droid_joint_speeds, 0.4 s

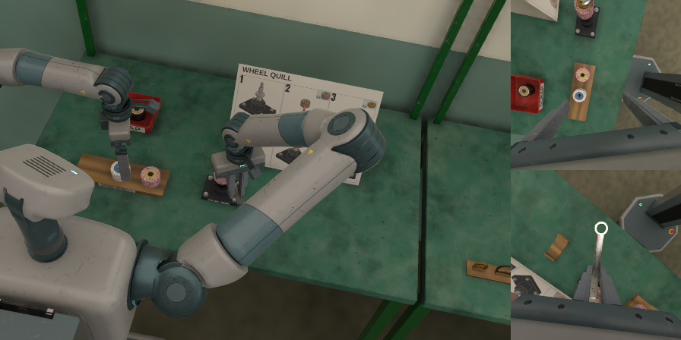R joints -47 138 31 128 -79 52 38, 476 -288 131, 0 -2 -100, -48 88 -2, 18. L joints 94 19 -82 116 -83 97 -154, 474 11 209, 0 0 -100, -95 -31 0, 128. Torso joints 697. Base. Camera -379 -376 1442, 58 3 -81, 17 -98 8

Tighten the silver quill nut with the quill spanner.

[-0.08, 0.09, 0.15, 0.07, -0.06, 0.02, 0.94, 0.93, 0.00, 0.00, 0.00, 0.00, 0.00, 0.00, 0.00, 0.00, -0.001, 0.000, 0.000, 0.000]
